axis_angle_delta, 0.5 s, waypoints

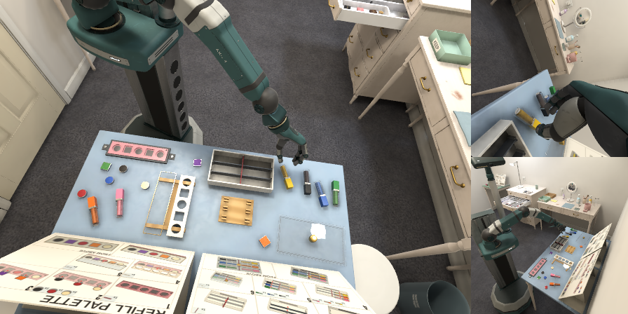R 149 751 884, 41 19 -89, -43 90 -1, 33, tips 15 23 124, 21 71 126, 4 71 125. Base. Camera 597 701 1599, -46 -14 -88, -43 90 9

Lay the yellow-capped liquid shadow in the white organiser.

position: -0.5 0.4 -1.3; rotation: 0.58 0.80 -0.14 0.7; gripper: 3.5; thumb: 0.0 -0.2 0.0; index: 0.0 0.0 0.0; middle: 0.0 0.1 0.0
base: 0.0 0.0 0.0
